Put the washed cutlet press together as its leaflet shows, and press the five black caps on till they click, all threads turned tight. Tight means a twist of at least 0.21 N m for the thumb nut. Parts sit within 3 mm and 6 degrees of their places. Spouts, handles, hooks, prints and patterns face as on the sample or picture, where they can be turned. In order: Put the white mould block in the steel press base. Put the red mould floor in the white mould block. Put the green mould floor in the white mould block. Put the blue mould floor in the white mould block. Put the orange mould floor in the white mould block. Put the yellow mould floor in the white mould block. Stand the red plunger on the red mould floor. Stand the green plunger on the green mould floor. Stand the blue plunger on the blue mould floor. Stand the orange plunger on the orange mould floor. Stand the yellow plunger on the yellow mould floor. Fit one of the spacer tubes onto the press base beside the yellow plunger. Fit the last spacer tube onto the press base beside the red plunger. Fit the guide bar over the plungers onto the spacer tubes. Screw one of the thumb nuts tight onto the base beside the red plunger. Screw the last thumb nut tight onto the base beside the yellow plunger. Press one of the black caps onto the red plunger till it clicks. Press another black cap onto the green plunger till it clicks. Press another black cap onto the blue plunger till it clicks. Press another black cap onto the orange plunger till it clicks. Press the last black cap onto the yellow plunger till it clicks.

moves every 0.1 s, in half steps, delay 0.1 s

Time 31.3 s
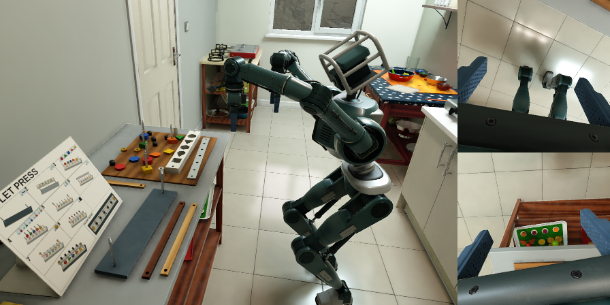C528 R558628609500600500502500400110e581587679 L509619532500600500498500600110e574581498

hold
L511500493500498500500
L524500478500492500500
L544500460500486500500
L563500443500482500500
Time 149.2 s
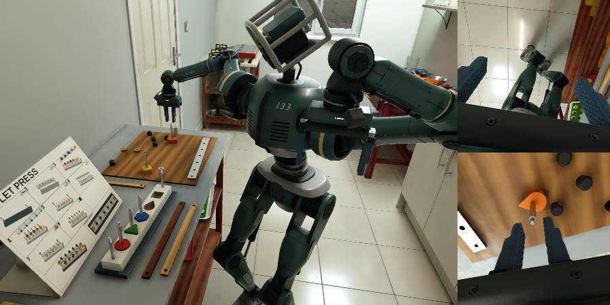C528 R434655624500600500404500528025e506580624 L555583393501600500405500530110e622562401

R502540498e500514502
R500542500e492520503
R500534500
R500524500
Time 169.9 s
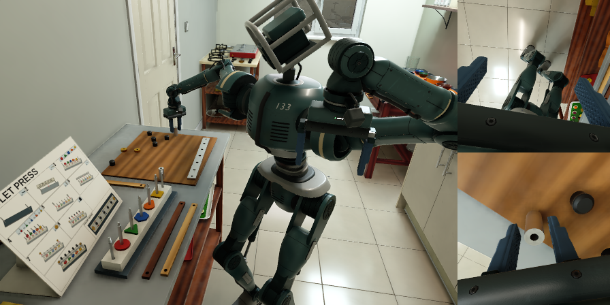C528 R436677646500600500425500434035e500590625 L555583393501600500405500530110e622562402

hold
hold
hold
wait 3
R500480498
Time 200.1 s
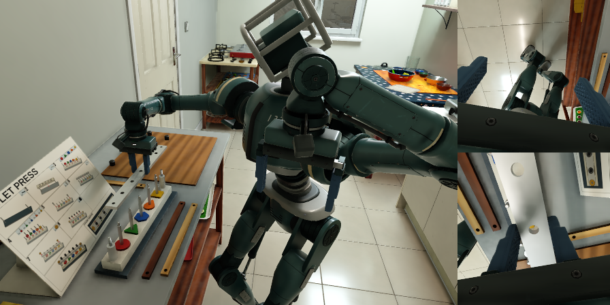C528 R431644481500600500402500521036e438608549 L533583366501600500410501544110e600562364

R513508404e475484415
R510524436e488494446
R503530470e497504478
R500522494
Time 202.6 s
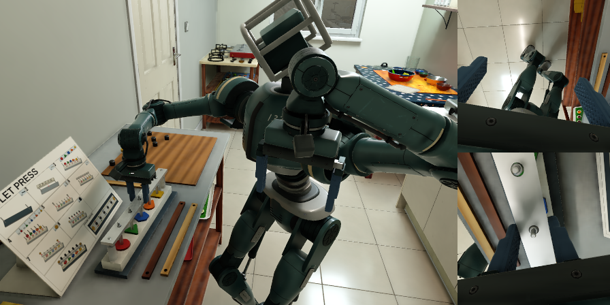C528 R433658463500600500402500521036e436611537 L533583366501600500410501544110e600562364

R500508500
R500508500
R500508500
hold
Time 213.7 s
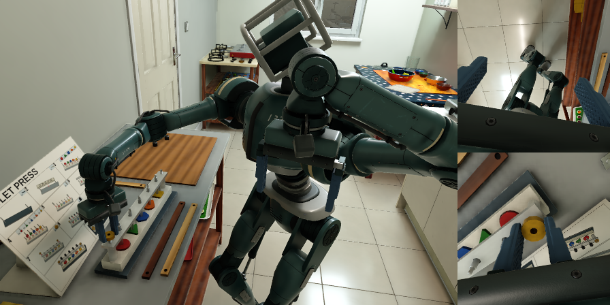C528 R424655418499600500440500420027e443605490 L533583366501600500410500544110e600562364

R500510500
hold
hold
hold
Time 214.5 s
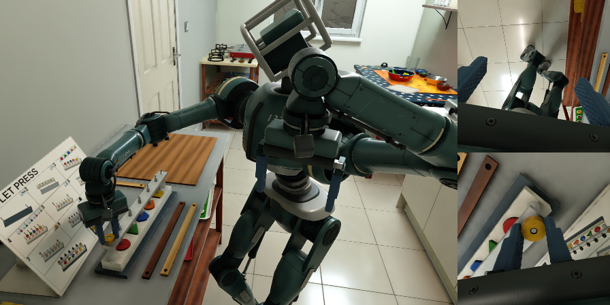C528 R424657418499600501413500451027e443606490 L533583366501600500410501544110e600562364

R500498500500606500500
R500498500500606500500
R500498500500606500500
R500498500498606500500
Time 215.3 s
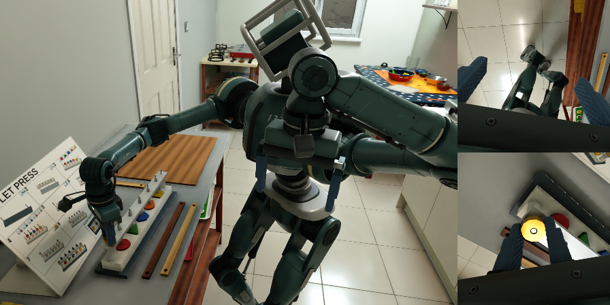C528 R424657418499600501453499588027e444609489 L533583366501600500410501544110e600562364

R500498500500606500500
R500498500498606500500
R500498500500606500500
R500498500500606500500e508518498
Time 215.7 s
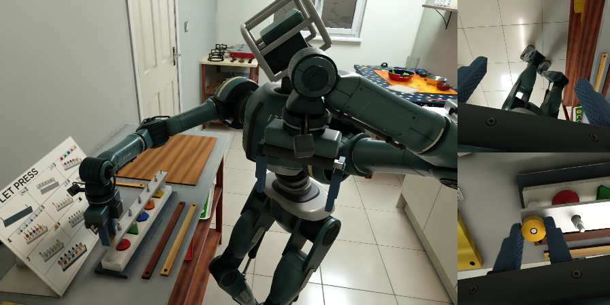C528 R424657418499600501530500595027e444611489 L533583366501600500410501544110e600562364

R502498500498606500500
R500498500498606500500
R500498500498604500500
R500498500498598500510
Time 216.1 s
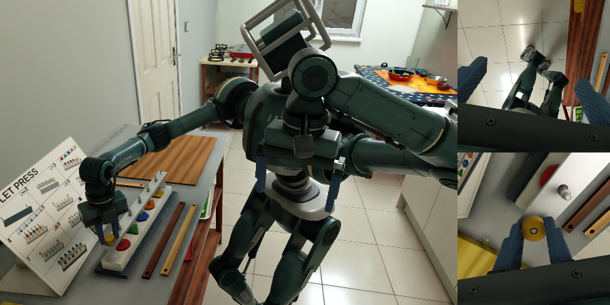C528 R424657418499600501589500546027e446614488 L533583366501600500410500544110e600562364

R500498500500562500500
R502500500500516500500
R502502500500460500500
R500502500500414500500
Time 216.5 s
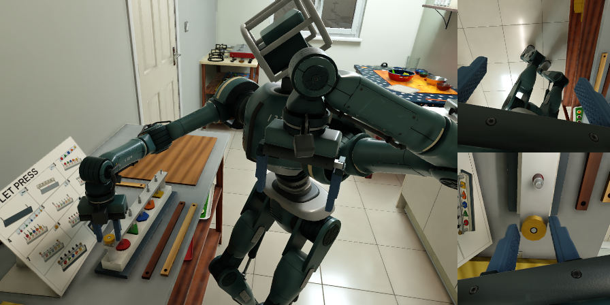C528 R424657418499600501599501516037e446614488 L533583366501600500410500544110e600562364

R500500500500394500500
R500500500500392500500
R500500500500390500500
R498500500500390500500
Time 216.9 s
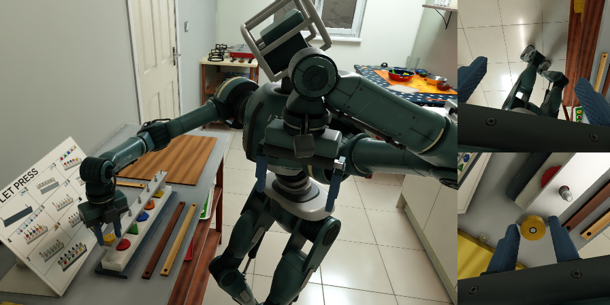C528 R424657418499600500559500580037e445612489 L533583366501600500410500544110e600562364

R498500500500390500500
R500500500500390500500
R500500500500392500500
R500500500500392502500
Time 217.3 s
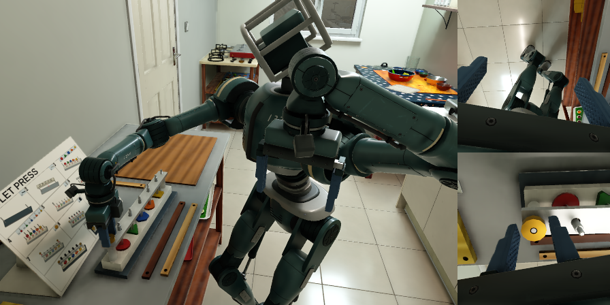C528 R424657418500600501481499598037e444609489 L533583366501600500410500544110e600562364

R500500500500390502500
R500500500500390500500
R500498500500390500500
R500500500500390500500
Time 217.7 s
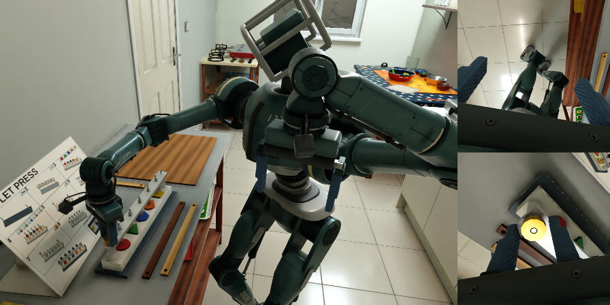C528 R424657418499600500415499553037e443607490 L533583366501600500410500544110e600562364

R500500500500390500500
R500500500500392500500
R500500500500392500500
R500500500500390500500
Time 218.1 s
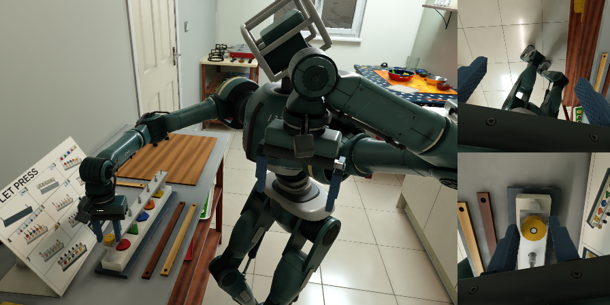C528 R424657418500600500403500474037e443605490 L533583366501600500410500544110e600562364

R500500500500390500500
R500500500500390500500
R500500500500390502500
R500500500500390502500e500502500
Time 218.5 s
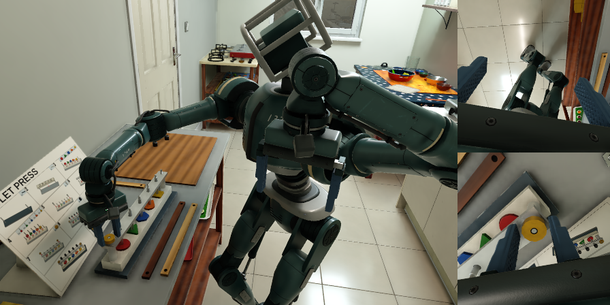C528 R424657418500600500454500411037e442604490 L533583366501600500410500544110e600562364

R500500500502390500500
R500500500502392500500
R500500500500392500500
R500500502500390500500
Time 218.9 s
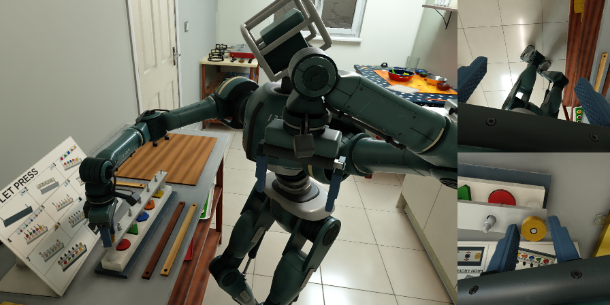C528 R424657418499600501533501406037e442603490 L533583366501600500410501544110e600562364

R500500500500390500500
R500500500500398500486
R500500500500436500500
R500500500500474500500
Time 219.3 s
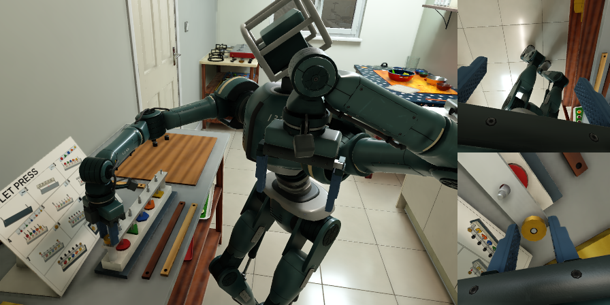C528 R424657418499600500589501454029e442602490 L533583366501600500410500544110e600562364

hold
hold
R500500500500546500495
R500500500500592500500
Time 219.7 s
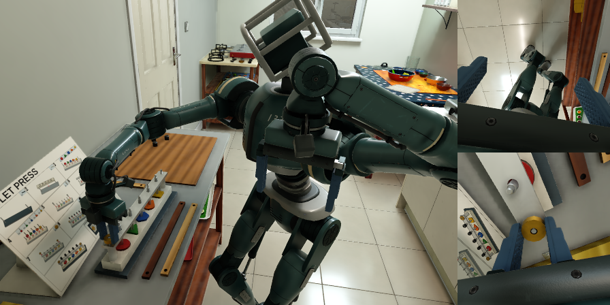C528 R424657418499600500590501456028e442603490 L533583366501600500410500544110e600562364

R500500500500608500500
R500500500500610500500
R500500500500610500500
R500500500500610500500
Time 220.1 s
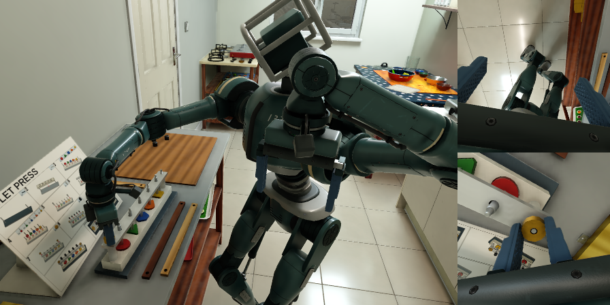C528 R424657418499600501530501405027e442603490 L533583366501600500410500544110e600562364

R500500500500610500500
R500500500500610500500e502510500
R500500500498610500500
R500500500498610500500
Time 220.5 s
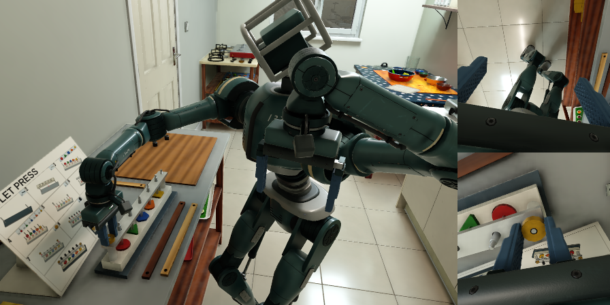C528 R424657418499600501450500413027e443605490 L533583366501600500410500544110e600562364

R500500500500610500500
R500500500500604500500
R500500502498578500500
R500500502500552500500
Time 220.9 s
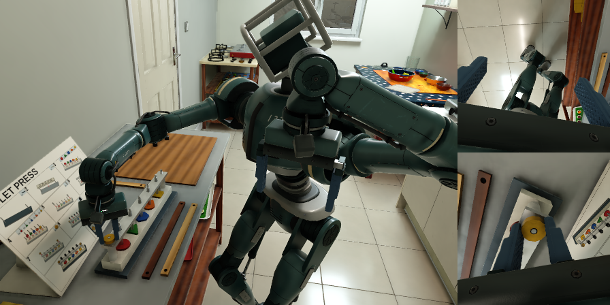C528 R424657418499600501404500473027e443606490 L533583366501600500410500544110e600562364

R500500502500540500500
R500500502500536500500
R500500502500536500500
R500500502500540500500
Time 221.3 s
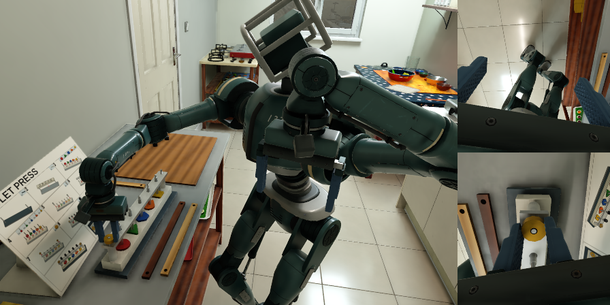C528 R424657418499600500400499503027e443606490 L533583366501600500410500544110e600562364

R500500502500566500500e504514498
R500500502500594500500
R502500500500606500500
R502500500500604498500
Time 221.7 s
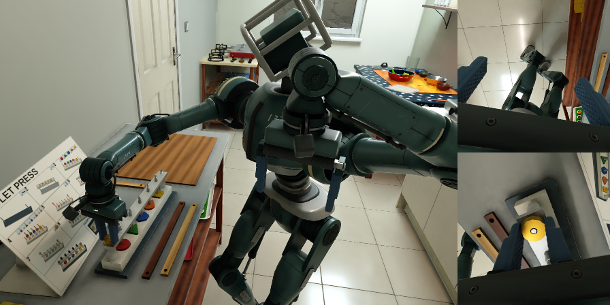C528 R424657418499600501417499556027e444608489 L533583366501600500410501544110e600562364

R502500500500580498500
R502500500500552500500
R502500500500538500500
R502500500500536500500
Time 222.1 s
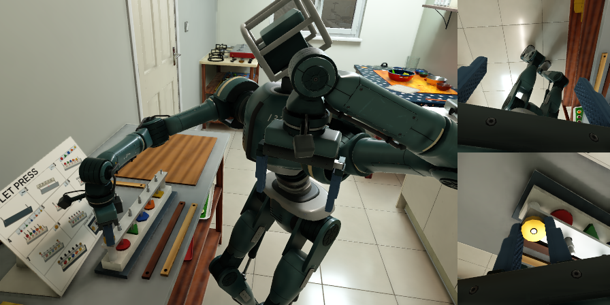C528 R424657418499600501457499590027e444609489 L533583366501600500410501544110e600562364

R502500500500536500500
R502500500500540500500
R502500500498566500500
R502500500498594500500
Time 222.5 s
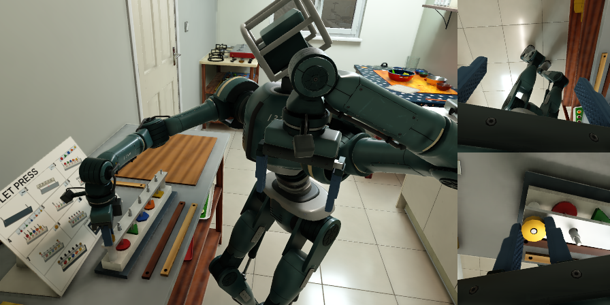C528 R424657418499600501487499599027e444610489 L533583366501600500410501544110e600562364

R502500500498606498500
R502500500498610498500
R502500500500610500500
R502500500500610500500
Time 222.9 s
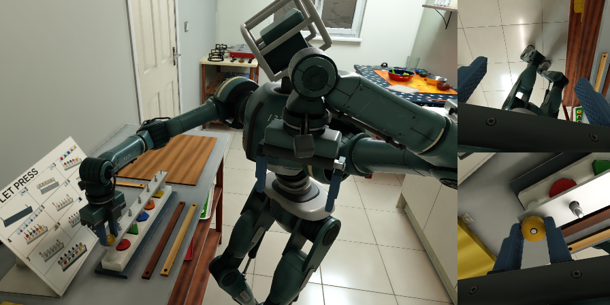C528 R424657418499600501562500578027e445612489 L533583366501600500410501544110e600562364

R502500500498610500500
R502500498498602500510
R500498498500564500500
R500498498500516500500
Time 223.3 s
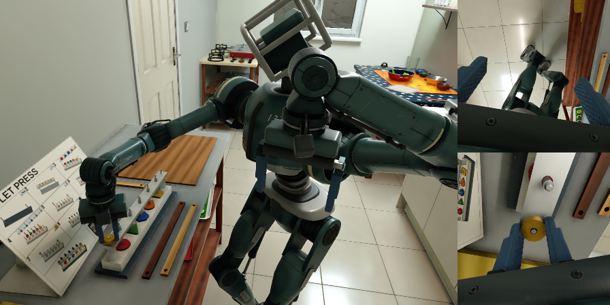C528 R424657418499600501599501514033e446614488 L533583366501600500410501544110e600562364

R500500500500460500500
R500502502500414500500
R500500500500394500500
R498500500500390500500
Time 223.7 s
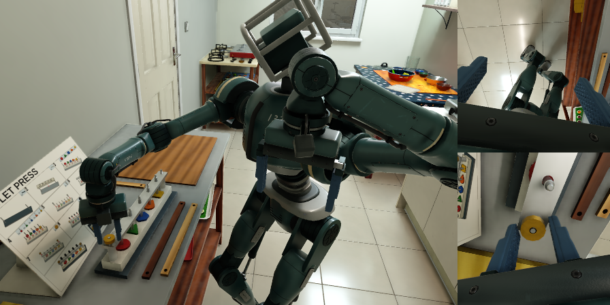C528 R424657418499600501586500551037e445612488 L533583366501600500410501544110e600562364

R498500500500390500500e498496502
R500500500500392500500
R502500500500392500500
R500498500500390500500
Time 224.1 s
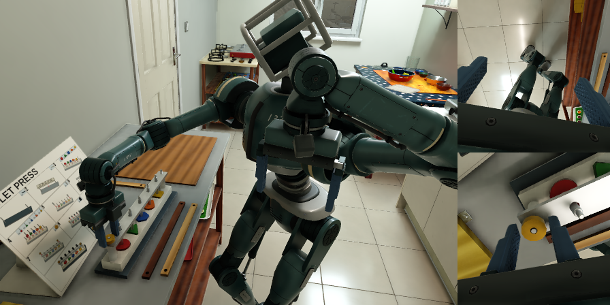C528 R424657418499600501522499598037e444611489 L533583366501600500410501544110e600562364

R500500500500390500500
R500500500500390500500
R500500500500390500500
R500500500500390500500
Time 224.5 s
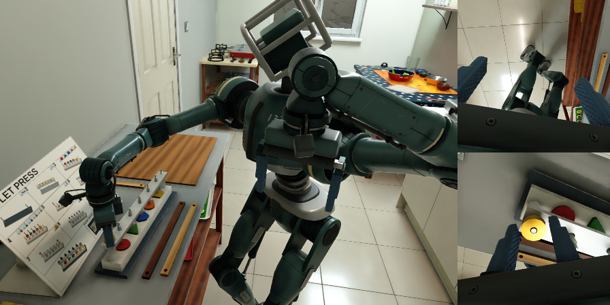C528 R424657418500600501443499582037e443608489 L533583366501600500410501544110e600562364

R500500500500392500500
R498500500500392500500
R500500500500390500500
R500500500500390500500
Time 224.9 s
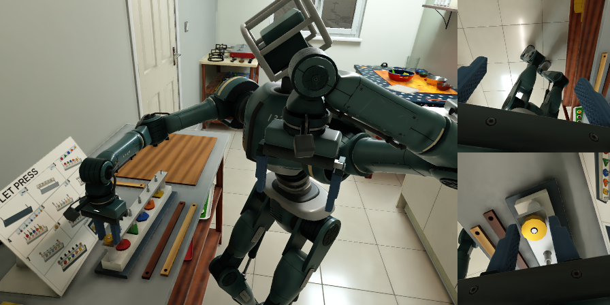C528 R424657418500600501401500514037e443606489 L533583366501600500410500544110e600562364

R500500500500390500500
R500500502500390500500
R500500500500392500500
R500500500500392500500
